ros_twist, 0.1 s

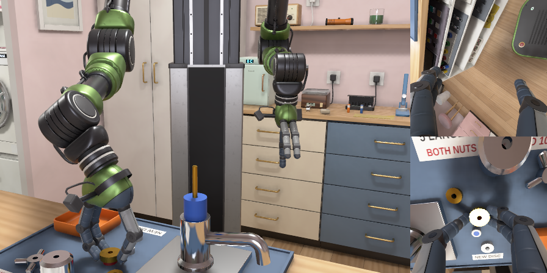R 648 -141 29, 0 0 -100, -39 -92 0, 27, tips 0 -23 145, 12 22 147, -12 21 147. L 253 220 84, 44 0 -90, -90 0 -44, 126, tips 0 75 145, 12 -74 147, -12 -74 147. Base. Camera 1268 41 375, -97 -3 -22, -3 100 0

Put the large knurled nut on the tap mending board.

right_twist: {linear: {x: 0.000, y: 0.000, z: 0.000}, angular: {x: 0.00, y: 0.01, z: -0.04}}
right_gripper: {position: 0.012}
right_thumb: {thumb_x: 0.000, thumb_y: -0.018, thumb_z: 0.005}
right_index: {index_x: 0.000, index_y: 0.014, index_z: 0.004}
right_middle: {middle_x: 0.000, middle_y: 0.014, middle_z: 0.003}
left_twist: {linear: {x: 0.000, y: 0.000, z: 0.000}, angular: {x: 0.00, y: 0.00, z: 0.00}}
left_gripper: {position: 0.126}
left_thumb: {thumb_x: 0.000, thumb_y: 0.000, thumb_z: 0.000}
left_index: {index_x: 0.000, index_y: 0.000, index_z: 0.000}
left_middle: {middle_x: 0.000, middle_y: 0.000, middle_z: 0.000}
cmd_vel: {linear: {x: 0.000, y: 0.000}, angular: {z: 0.00}}
